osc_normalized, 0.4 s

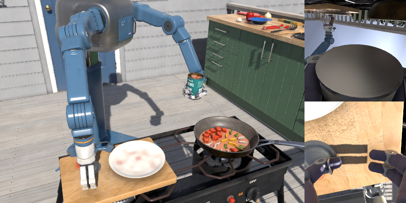R 428 -739 795, 3 -3 -100, 57 -82 5, 44, tips 0 -31 130, 12 30 130, -12 29 130. L 603 -164 873, 11 -99 2, 99 11 0, 17, tips 0 25 142, 12 -10 142, -12 -9 142. Camera 847 -1213 1394, -35 82 -46, 92 39 0

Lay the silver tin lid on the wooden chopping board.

[-0.029, 0.044, -0.010, 0.003, 0.012, -0.009, 0.28, 0.000, 0.000, 0.000, 0.000, 0.000, 0.000, 0.000, 0.000, 0.000, 0.000, 0.000, 0.000, 0.000, 0.000, 0.000, 0.97, 0.000, 0.000, 0.000, 0.000, 0.000, 0.000, 0.000, 0.000, 0.000]
